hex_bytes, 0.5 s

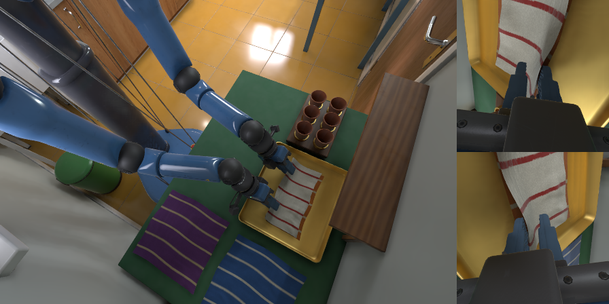R 92 753 108, 59 74 -32, 65 -67 -35, 18. L 159 754 232, 60 74 -31, -65 67 35, 18. Base. Camera 796, -7 92 38, 100 8 0

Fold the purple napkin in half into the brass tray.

7EA7E56AF83C8027FDCED80C8206B07C6816812CED800800800
